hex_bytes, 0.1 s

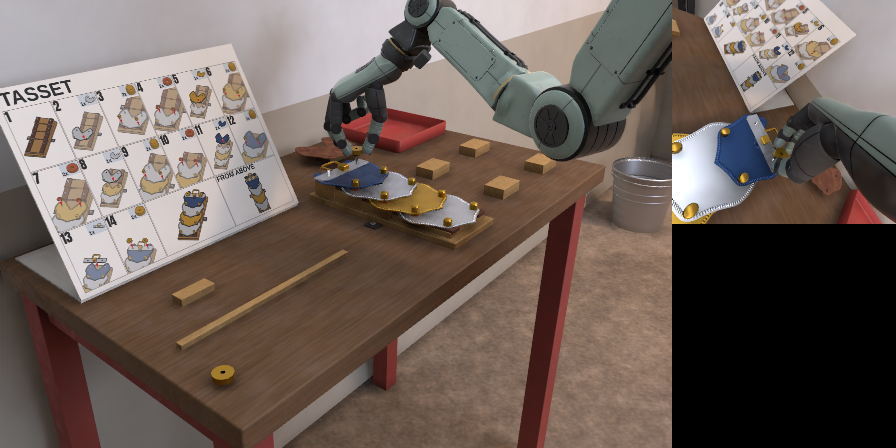R 33 392 1146, 0 100 0, -99 0 12, 17, tips 19 37 149, 31 72 150, 8 73 150, -13 52 67. Base. Camera 1277, 0 43 90, 100 1 0

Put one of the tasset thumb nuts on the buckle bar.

800800800800800800FD680080080080080080080080080080080080E800800800
